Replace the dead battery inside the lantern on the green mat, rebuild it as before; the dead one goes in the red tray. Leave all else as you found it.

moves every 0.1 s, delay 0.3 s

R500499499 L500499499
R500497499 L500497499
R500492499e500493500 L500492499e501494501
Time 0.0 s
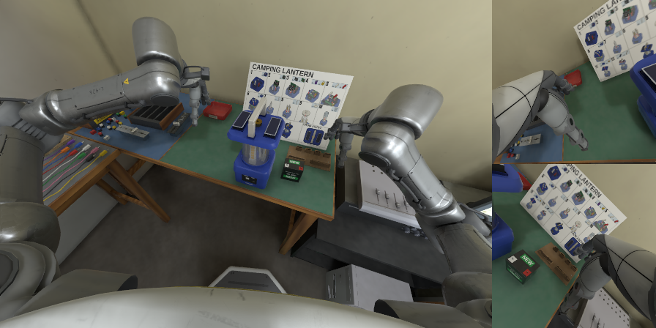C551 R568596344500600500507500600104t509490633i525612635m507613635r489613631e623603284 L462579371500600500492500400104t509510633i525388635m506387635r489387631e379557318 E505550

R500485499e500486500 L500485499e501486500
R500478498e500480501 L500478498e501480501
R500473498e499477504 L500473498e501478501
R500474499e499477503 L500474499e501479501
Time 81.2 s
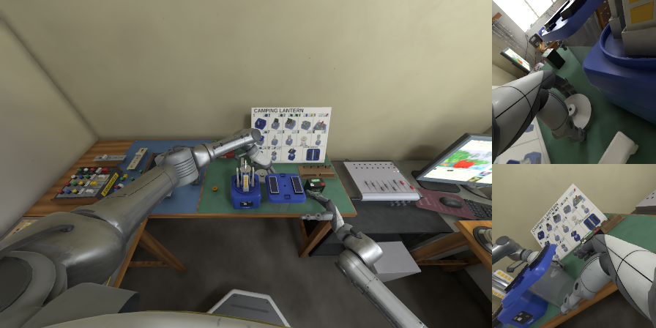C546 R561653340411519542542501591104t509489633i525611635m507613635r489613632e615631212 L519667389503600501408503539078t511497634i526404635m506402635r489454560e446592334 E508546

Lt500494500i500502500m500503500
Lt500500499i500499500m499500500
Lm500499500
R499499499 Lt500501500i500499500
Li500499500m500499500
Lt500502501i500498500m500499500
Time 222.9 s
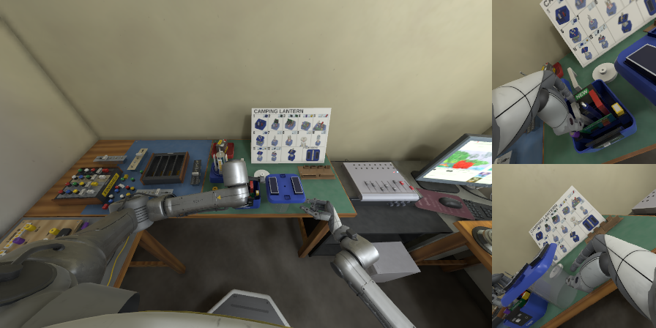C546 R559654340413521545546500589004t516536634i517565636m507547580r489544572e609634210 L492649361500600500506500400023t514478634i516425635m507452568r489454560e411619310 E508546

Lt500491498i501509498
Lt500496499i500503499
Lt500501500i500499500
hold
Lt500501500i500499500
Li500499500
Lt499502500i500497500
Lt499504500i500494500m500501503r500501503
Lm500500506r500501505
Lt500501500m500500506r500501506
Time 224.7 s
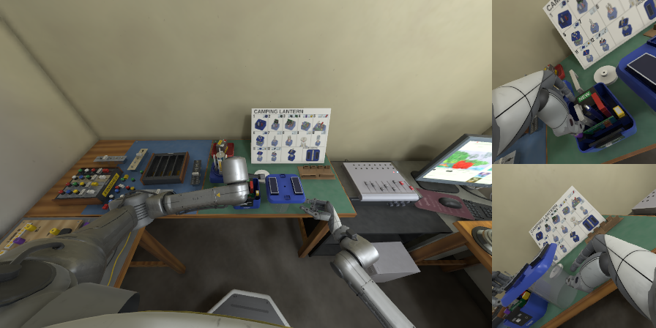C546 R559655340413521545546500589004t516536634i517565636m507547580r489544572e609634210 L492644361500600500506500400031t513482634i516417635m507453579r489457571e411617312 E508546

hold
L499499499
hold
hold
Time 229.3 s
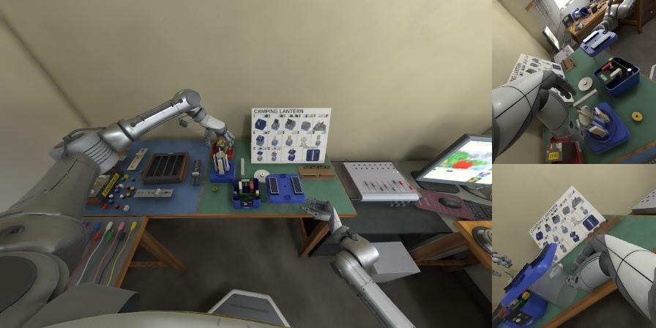C546 R559654339413521545546500589004t516536634i517565636m507547580r489544572e609634209 L467625398500600500400500500077t511495634i525402636m507402635r489457571e394575328 E508546

L500514499
L499515499
L499515499
L500514499
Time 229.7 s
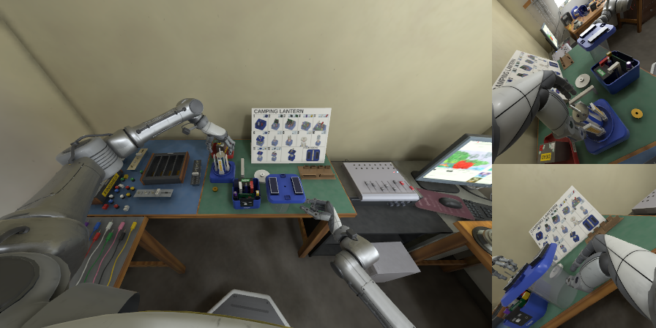C546 R559654339413521545546500589004t516536634i517565636m507547580r489544572e609634209 L467633398500600500400500500077t511495634i525402636m507402635r489457571e396579327 E508546

L500513499
L500512498
L500508498
hold
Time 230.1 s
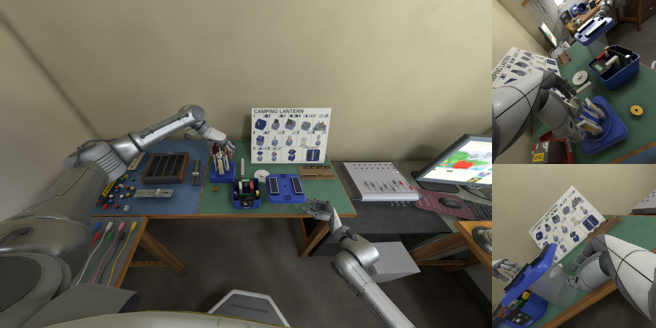C546 R559654339413521545546500589004t516536634i517565636m507547580r489544572e609634209 L467639398500600500400500500077t511495634i525402636m507402635r489457571e397582327 E508546

hold
Lt500499500i500501500m500502500
Lt501496500i500505500m500505500
Lt501492500i500508500m500508500
Lt502490500i500510500m500510500
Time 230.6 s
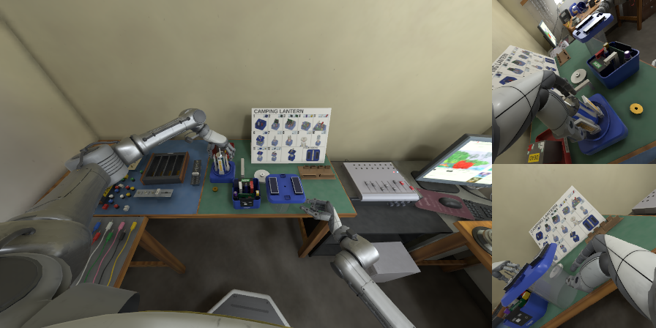C546 R559654339413521545546500589004t516536634i517565636m507547580r489544572e609634209 L467642398500600500400500500077t511495634i525402636m507402635r489457571e398584327 E508546

Lt502489500i500510500m500511500
Lt500499500i500499500m500499500
Lt500495500i500499500m500500499r500500498
Lt500488499i500503500m500503499r500500497
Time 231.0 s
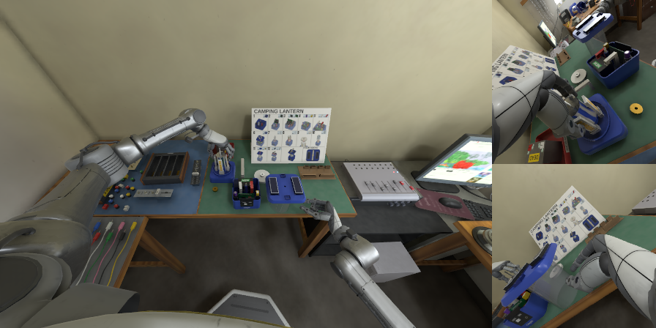C546 R559654339413521545546500589004t516536634i517565636m507547580r489544572e609634209 L467642398500600500400500500060t512488634i525412636m507412635r489457571e398584327 E508546

Lt501484498i499507499m500507498r500500497
Lt500487499r500500497
Lt501483498i499511499m500511498r500500497
Lt501483498r500500497
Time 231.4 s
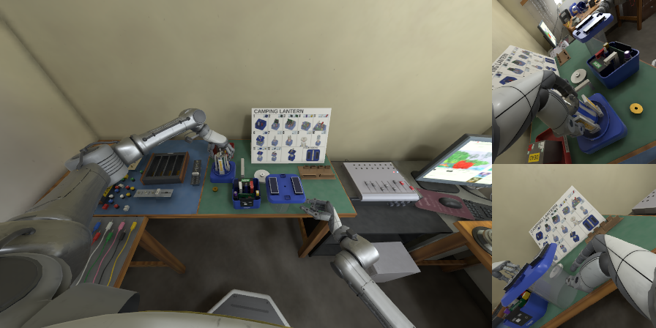C546 R559654339413521545546500589004t516536634i517565636m507547580r489544572e609634209 L467642398500600500400500500058t513485634i526412636m507412635r489457569e398584327 E508546

Lt501483498r500499497
Lt501482497r500499497
Lt501482497r500499497
Lt501482497r500499497
Lt501482498
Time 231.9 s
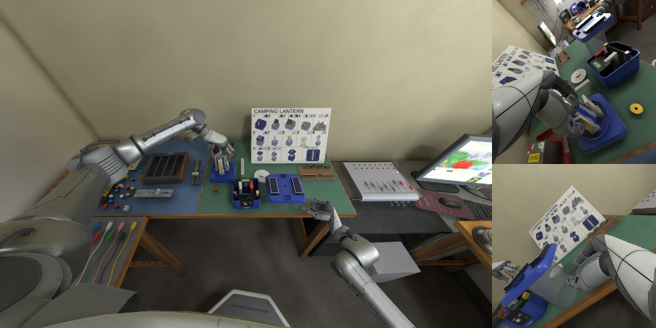C546 R559654339413521545546500589004t516536634i517565636m507547580r489544572e609634209 L467642398500600500400500500056t513485634i525413635m507413635r489457565e398584327 E508546

Lt501482498r500499499
Lt500482498r500498499
Lt500482498i500509499m499509499
Lt500482497
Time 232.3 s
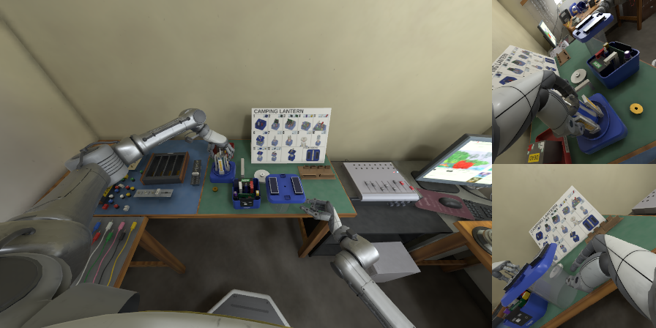C546 R559654339413521545546500589004t516536634i517565636m507547580r489544572e609634209 L467642398500600500400500500056t513486634i525413635m507413635r489454561e398584327 E508546

Lt500482497
Lt500482497
Lt500482497
Lt500482498m500509498
Lt500482498
Lt500482498
Lt500482497i499508499
Lt500482497
Lt500482497
Lt500482497
Lt500482498
Lt500482498
Lt500482498
Lt500481497
Lt500481497
Lt500481497
Lt500482497
Lt500482498
Lt500482498
Lt500482498
Lt500481497
Lt500481497
Lt500482497
Lt500482497
Lt500482498
Lt500482498
Lt500482498
Lt500481497i499508499
Lt500481497
L500498499t500482497
L500496499t500482497
L500493499t500482498
L500488499t500482498
L500485499t500482498e499490503
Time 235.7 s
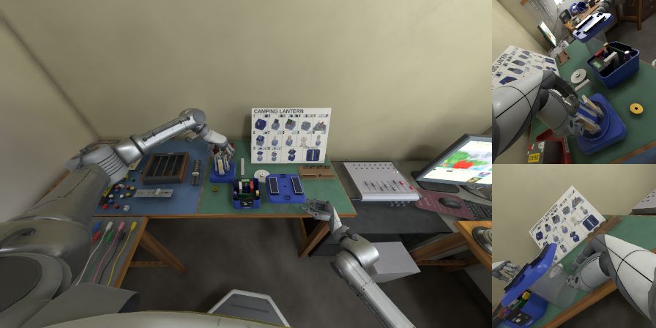C546 R559654339413521545546500589004t516536634i517565636m507547580r489544572e609634209 L467642398500600500400500500056t513486634i526414635m507414635r489453560e398584327 E508546

L500483499t500482497
L499484499t500482497
L500489499t500482497
Lt500482498
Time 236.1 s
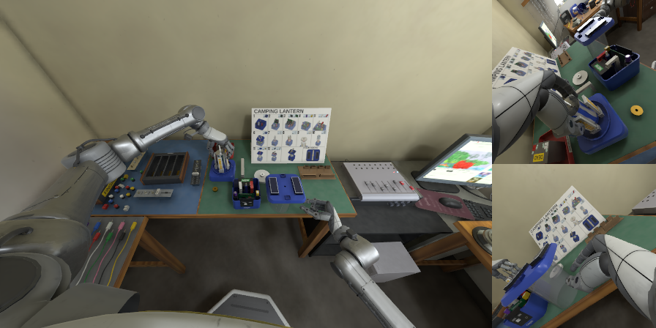C546 R559654339413521545546500589004t516536634i517565636m507547580r489544572e609634209 L467638398500600500400500500056t513486634i526414635m507414635r489453560e397582327 E508546

Lt500482498
Lt500482498
Lt500482497
Lt500482497
Lt500482497
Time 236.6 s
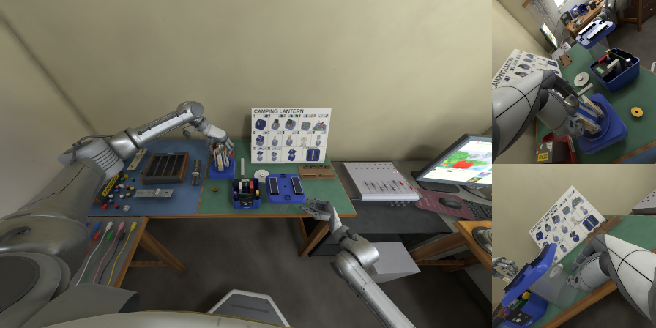C546 R559654339413521545546500589004t516536634i517565636m507547580r489544572e609634209 L467635398500600500400500500056t513486634i526414635m507414635r489453560e396580327 E508546

Lt500482498
Lt500482498
Lt500482498
Lt500482497
Lt500482497
L500497498t500482497
L500490498t500482498
L501482498t500482498
L503471495t500482498
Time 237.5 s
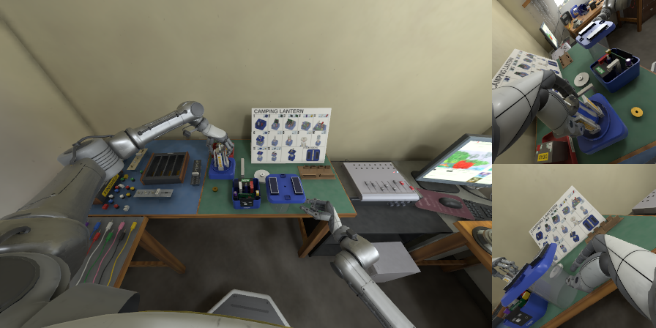C546 R559654339413521545546500589004t516536634i517565636m507547580r489544572e609634209 L467635398500600500400500500056t513486634i526414635m507414635r489453560e396580327 E508546

L506463490t500482498
L512459483t500482497
L520460475500499500500t500481497
L526468468500498500500t500482497
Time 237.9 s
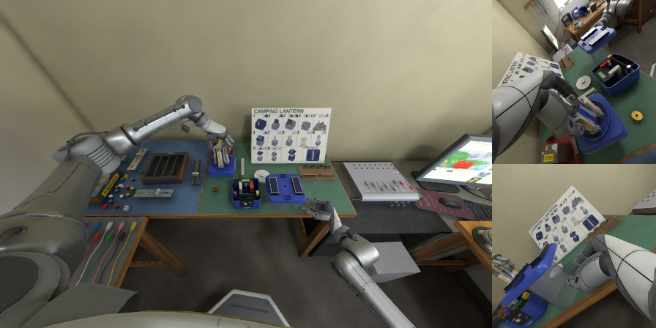C546 R559654339413521545546500589004t516536634i517565636m507547580r489544572e609634209 L468627396500600500400500500056t513486634i526414635m507414635r489453560e395577327 E508546

L530477462500498500500t499482498
L531486459500498499500t499482498e497496499
L532490459500498499500t499482498
L533491459499498499500t499482497
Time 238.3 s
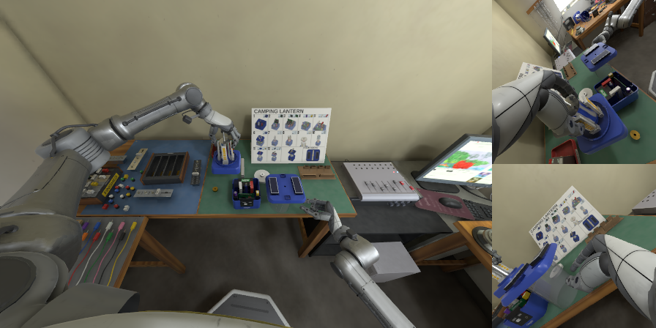C546 R559654339413521545546500589004t516536634i517565636m507547580r489544572e609634209 L477612386499600501400500498056t513486634i526414635m507414635r489453560e391571327 E508546

L533494459499498499500t499482497
L528503464500498499500t499482497
L522515471t499482497m500509498
L512522483t499482498
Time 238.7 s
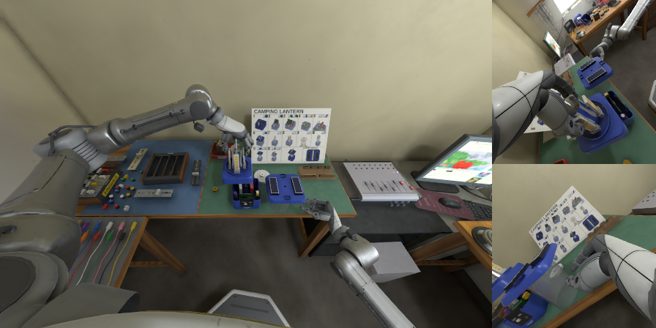C546 R559655339413521545546500589004t516536634i517565636m507547580r489544572e609634209 L491609369500600501400500495056t513486634i526414635m507414635r489453560e390571327 E508546

L504523494t499482498
L499520499t499482498
L499513499t499482497
L499507498t499482497
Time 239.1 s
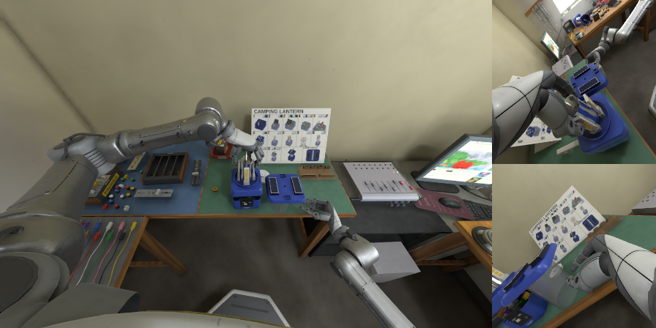C546 R559655340413521545546500589004t516536634i517565636m507547580r489544572e609634210 L499615360500600501400500494056t513486634i526414635m507414635r489453560e393576327 E508546

L500501499t499482497
Lt499482497
Lt499482498
Lt499482498
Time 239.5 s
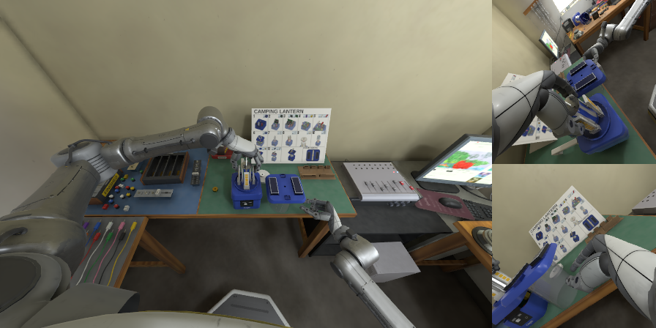C546 R559655339413521545546500589004t516536634i517565636m507547580r489544572e609634209 L499621359501600500400501494056t513486634i526414635m507414635r489453560e393580326 E508546

Lt499482498
Lt499481497
Lt499482497
Lt499482497
Lt499482497
L499500499500499501500t499482498
L499502499t499482498
L499504499t499482498
L499505499t499482497
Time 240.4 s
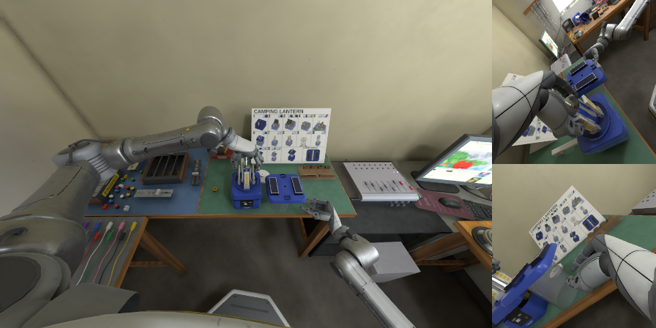C546 R559655339413521545546500589004t516536634i517565636m507547580r489544572e609634209 L499621360501600501400501494056t513486634i526414635m507414635r489453560e393580326 E508546

L499504499t499482497
L500504499t499482497
L500504499t499482497
L500504499t499482498
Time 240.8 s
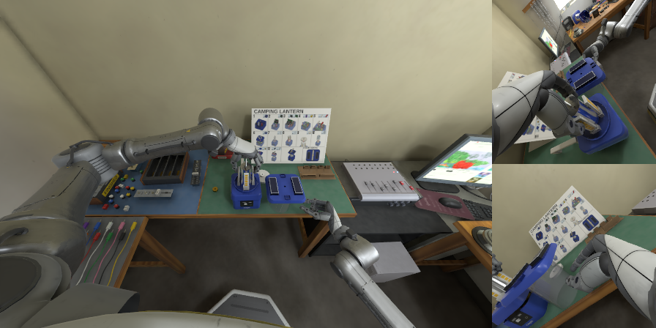C546 R559655340413521545546500589004t516536634i517565636m507547580r489544572e609634209 L498623360500600500400500493056t513486634i526414635m507414635r489453560e393581325 E508546

L500504499t499482498
L500504499t499482498
L499502499t499481497
Lt499481497
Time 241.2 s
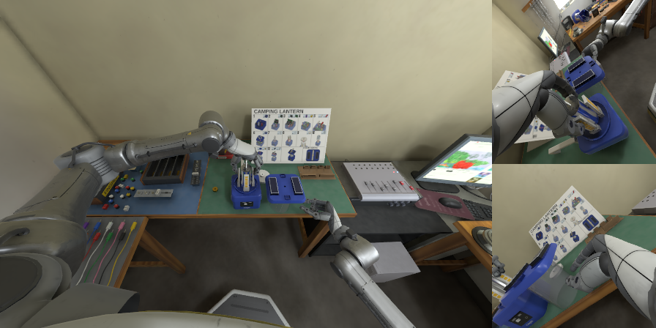C546 R559655340413521545546500589004t516536634i517565636m507547580r489544572e609634209 L498625360500600500400500493056t513486634i526414635m507414635r489453560e393582325 E508546

Lt499481497
Lt499482497
Lt499482498
Lt499482498
Lt499482498
Lt499482497
Lt499482497
Lt499489499i499505500m500505499
Lt500498500i500501500m500501500
Lt500501500i500499500m500499500
hold
Lt500501500i500499500
Lm500499500
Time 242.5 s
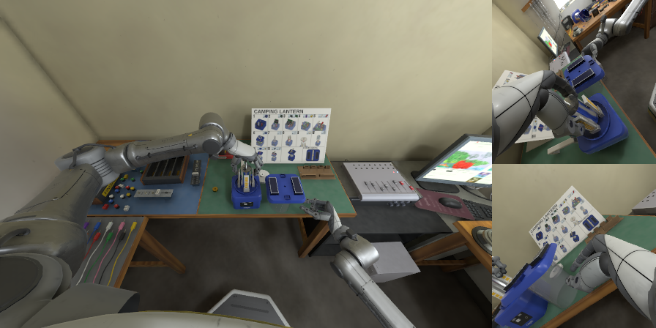C546 R559655340413521545546500589004t516536634i517565636m507547580r489544572e609634210 L498626360500600501400500493059t512487634i526412635m507412635r489453560e393583325 E508546

L500500499t499504500i500496500m500496500
Lt499505500i500495500m500494500r500502504
Lt499503500r500501505
Lm500498500r500501506
L499496499r500501506
L499490499
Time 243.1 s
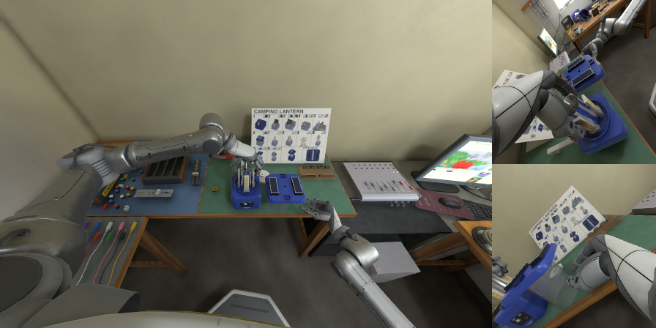C546 R559655340413521545546500589004t516536634i517565636m507547580r489544572e609634210 L499627360500600500400500493067t512491634i526408635m507408635r489454561e394583325 E508546

L500484499r500502504
L500479499
L500478499
L500480499
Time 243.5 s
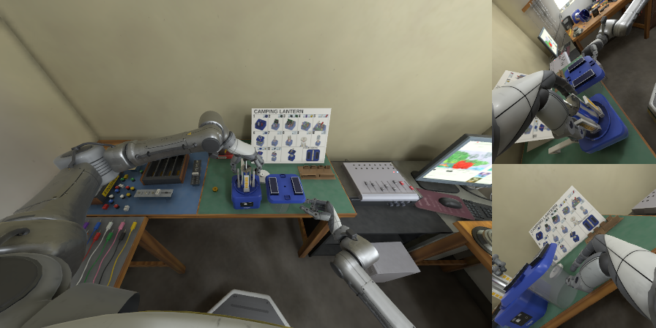C546 R559655340413521545546500589004t516536634i517565636m507547580r489544572e609634210 L498624360500600500400500493070t512492634i526406635m507406635r489456569e393582325 E508546

L500485498500498500500t501497500i500503500m499503500
L501491497499494500500t501493500i500507500m499506500
L501496497499487500500t502490500i500510500m500509500
L500499498500477500500t502489500i500511500m500510500
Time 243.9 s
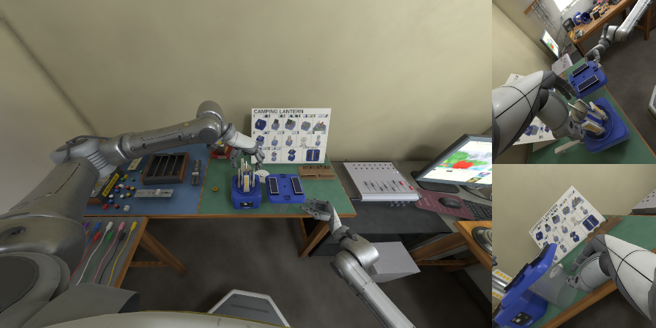C546 R559655340413521545546500589004t516536634i517565636m507547580r489544572e609634210 L499617360500600501400500493070t512492634i526406635m507406635r489457571e393578327 E508546

L499500499501467500500t502489500i500511500m500511500
L499500498501458500500t501491500i500510500m500511500
L500500498501452500500t501491500i500510500m500511500
L501500499500448500500t501491500i500505500m500506500
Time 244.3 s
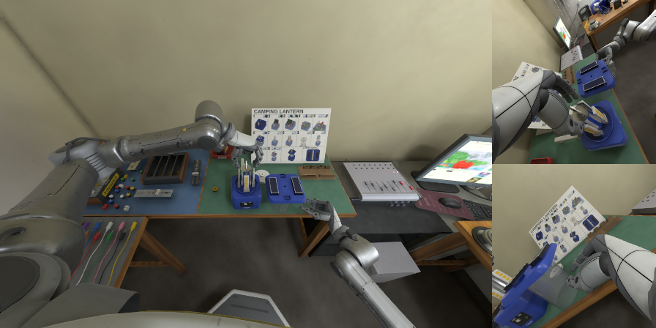C546 R559655340413521545546500589004t516536634i517565636m507547580r489544572e609634209 L499615359499600500405499468047t513481634i526419635m507417635r489457571e393578326 E508546

L501499499501447500500t501496500i500505500m500505500
L501500498501448501500t500498500m500504500e546518513
L501500498501452501500i499501500m500501500e542496519
L500499499500458501500t501487497i499506498m500506498r500499498e533477522
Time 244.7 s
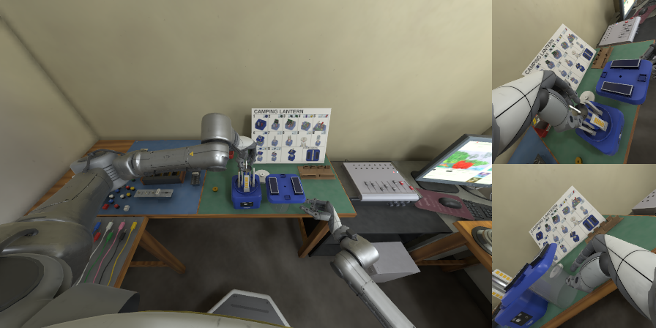C546 R559655340413521545546500589004t516536634i517565636m507547580r489544572e609634210 L499615360500600499448500414025t515470634i526429635m507428635r489457571e399588326 E508546

L499499499500467502500t500499500i500501500m500501500r500500501e526471520
L499499499500477502500t500497500i500502500m500502500r500500501e518472516
L499500499500486501500t499505502i500497501m500498501e510476511
L499502499e503483506
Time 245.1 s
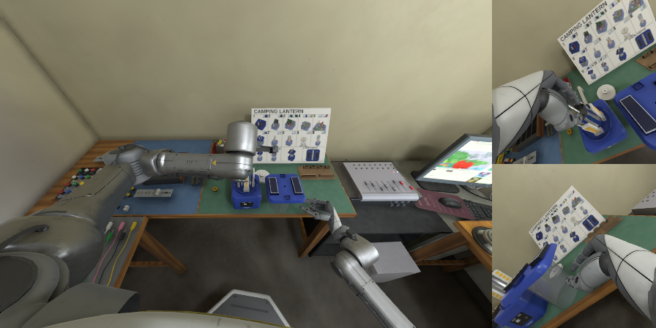C546 R559655340413521545546500589004t516536634i517565636m507547580r489544572e609634210 L499615359501600500511500401013t516463633i525434634m507433634r489456570e413588332 E508546

L499506499i500499500e499489503
L498510499e498494501
L499509499500506500500e492485502
L499508499500522500500e477472500
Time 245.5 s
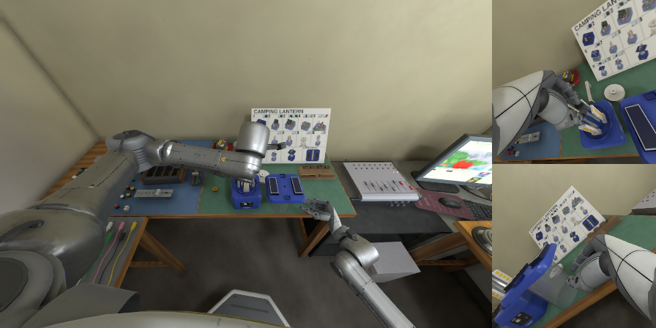C546 R559655340413521545546500589004t516536634i517565636m507547580r489544572e609634210 L499615359500600500528500404018t516467634i525432635m507432635r489457572e418579337 E508546

L498508499499538500500i501499501e463477493
L498508499498551501500t500499499i501498501m500498501e451490484
L498508499498558501500e450490480
L498508499498561500500i501496502m501497501e454482480
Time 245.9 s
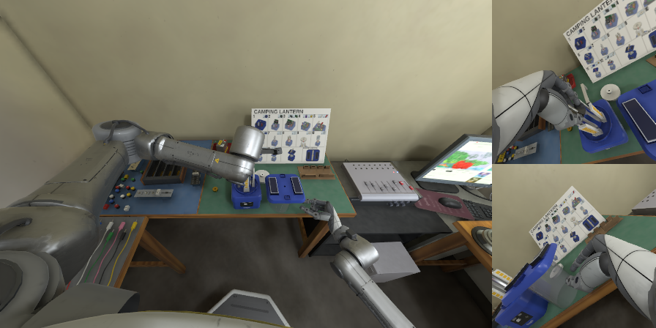C546 R559655340413521545546500589004t516536634i517565636m507547580r489544572e609634210 L499617360500600501516501401018t515468635i525433634m506433634r489457572e414571338 E508546

L497508498498560500500t501497499e467475485
L497508499499555500500i501494503m501496502e481468492
Re500501502 L498508500499551500500t501496500e497463500
Re501500502 L498508501499548501500t501495500i501493503e509466506
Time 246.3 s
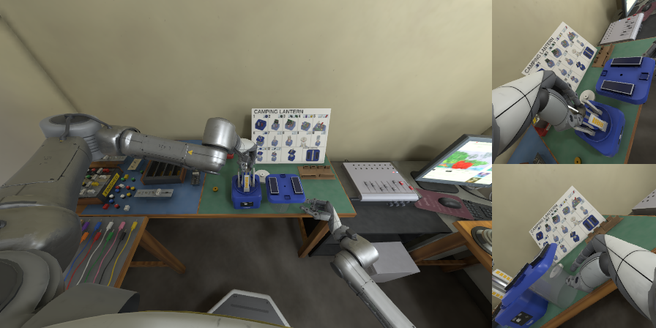C546 R560655340413521545546500589004t516536634i517565636m507547580r489544572e610634211 L499617360499600500441500419019t515469634i525435634m507434634r489457572e396563332 E508546

L498509501499545501500i501492503m500496502e519476510
L498509502499544501500i501491502e524492513
L499509501499548501500t501495499e528511515
Re499498501 L500509501499554501500i501491502m499497501e536522518
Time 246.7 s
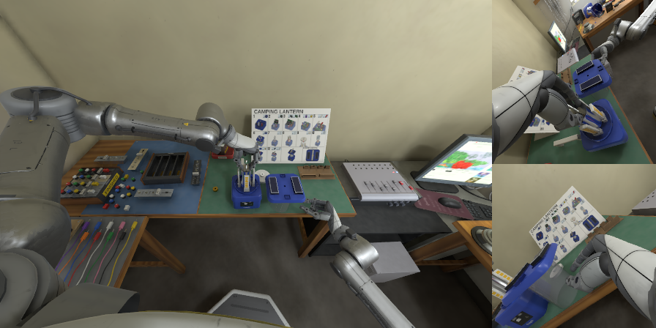C546 R560655340413521545546500589004t516536634i517565636m507547580r489544572e610634211 L499617360500600501401500489019t515468635i526435635m507432635r489457572e392547331 E508546

L501509499500558501500e544523520
L501509499500560501500i501493501e553519519
L502509498500561501500t500499499m500498501e558515517
L501509498500560501500e557511513
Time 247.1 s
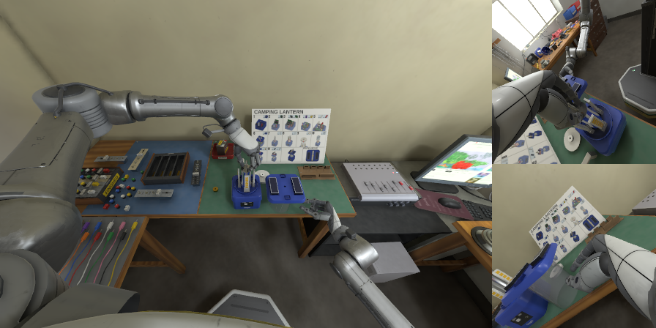C546 R560655340413521545546500589004t516536634i517565636m507547580r489544572e610634211 L499617361500600500417500556018t516465634i526432636m507431636r489457572e403548337 E508546

L501508498500556501500t500501500m501499501e551506509
L501507498500548501500t500502500i501494502e544505506
L500501498501530501500t500502501e527500503
L499495499501513501500t499503501e511491502
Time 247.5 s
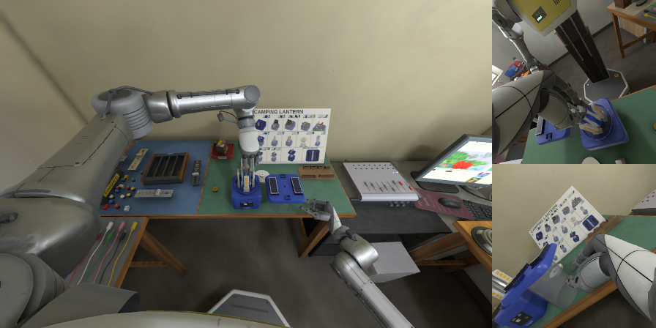C546 R559655340413521545546500589004t516536634i517565636m507547580r489544572e609634210 L499618360501600500488500599016t516464633i526431635m506432635r489457572e423553343 E508546

L498494499e504491501
Li500503499m500501499e503494500
L499497498i499506499
Li499505499
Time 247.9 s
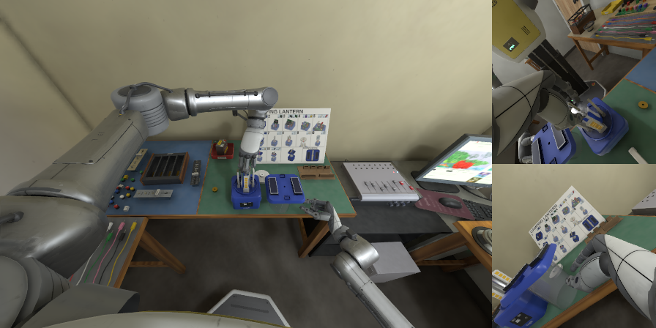C546 R559655339413521545546500589004t516536634i517565636m507547580r489544572e609634210 L499616360499600500523500597022t516467634i526426637m507430636r489457572e434551344 E508546

hold
hold
L499499498500483499500
L499498497500465499500
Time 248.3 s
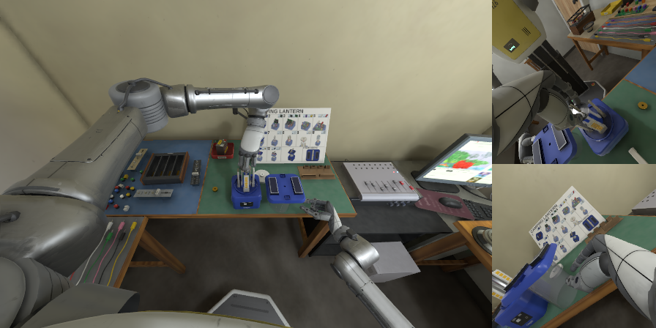C546 R559654339413521545546500589004t516536634i517565636m507547580r489544572e609634210 L499615360499600500524500597020t516467634i526431636m507431635r489457572e435549344 E508546

L497498497500451500500e461499494
L497499498500444500500
L498499499500440499500e449492488
L499499499501440498500
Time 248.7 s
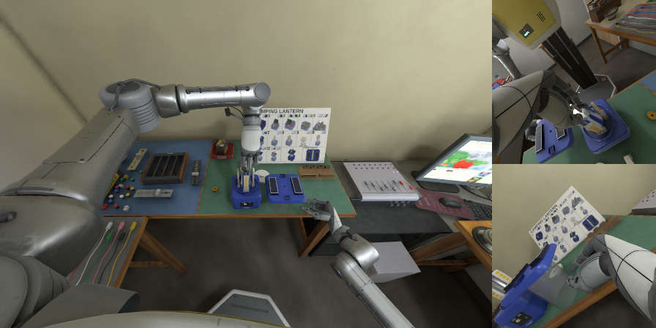C546 R559655339413521545546500589004t516536634i517565636m507547580r489544572e609634210 L499615359499600500492500600020t516467634i526431636m507431635r489457572e429549343 E508546

L499499499501441499500e452481481
L499499499501442499500
L499499499501450498500e475465484
L499499498501459497500
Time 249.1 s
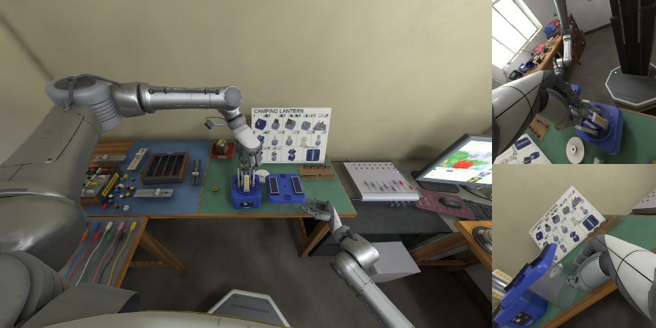C546 R559654339413521545546500589004t516536634i517565636m507547580r489544572e610634209 L499615359498600501420498560020t516467634i526431636m507431635r489457572e409545338 E508546

L500499498500464498500e486489491
L501500496500463499500e481528494
L500500497501459499500e479560495
L499500499501454499500
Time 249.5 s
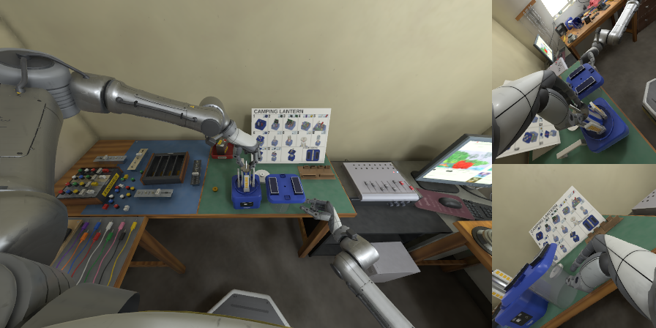C546 R559655340413521545546500589004t516536634i517565636m507547580r489544572e610634210 L499615360498600500400498496020t516467634i526431636m507431635r489457572e398532332 E508546

L499499500501447499500
L501499499502443499500
L501499499502440499500
L501500499502440500500e549520521
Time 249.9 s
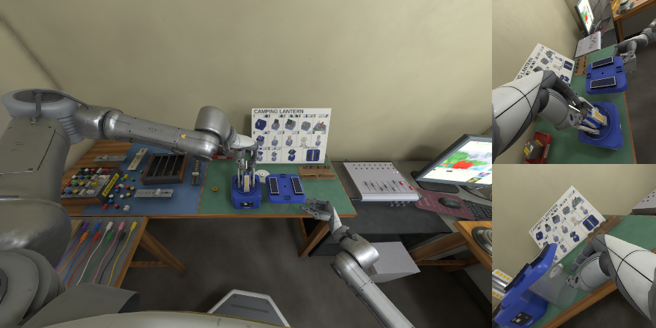C546 R560655340413521545546500589004t516536634i517565636m507547580r489544572e610634210 L499615359499600499421498439020t516467634i526431636m507431635r489457572e392548330 E508546

L501502499501445501500
L500504499501453501500e550507516
L500507498501470502500
L499509498501490502500
